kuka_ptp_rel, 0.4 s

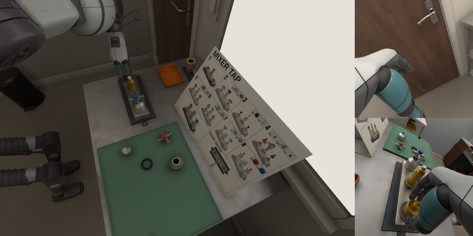R joints 157 7 -125 85 120 -102 172, 729 -6 78, 1 1 -100, -35 -94 -1, 41, tips 22 27 153, 34 88 155, 9 89 155. L joints 90 67 -19 108 69 -97 24, 706 475 205, 0 0 -100, -100 0 0, 119, tips 22 14 152, 30 -130 154, 6 -130 154. Torso joints 278. Base. Camera 691 -611 618, 23 47 -85, 91 -41 2

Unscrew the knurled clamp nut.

R: PTP_REL {A1 0.12, A2 0.14, A3 0.10, A4 0.54, A5 -0.81, A6 0.22, A7 -1.03}
R: GRIP(19.8)
R: SET_thumb({thumb_x -1.1, thumb_y 5.7, thumb_z 0.7})
R: SET_index({index_x 0.0, index_y -6.5, index_z 0.1})
R: SET_middle({middle_x 0.0, middle_y -6.8, middle_z 0.0})
